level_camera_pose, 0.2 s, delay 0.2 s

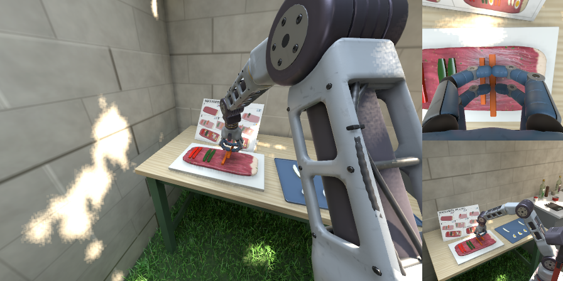R 106 371 632, 10 95 29, 95 0 -31, 0, tips 18 -8 130, 18 6 129, -18 11 131, -18 -11 131. Base. Camera 460, 0 46 89, 100 0 0
R526593408510595529595500469000t500500500i500500500m500500500r500500500 B500500500

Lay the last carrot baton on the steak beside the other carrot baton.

R515599410510595529595499468000t500501499i500499499m500495497r500505497
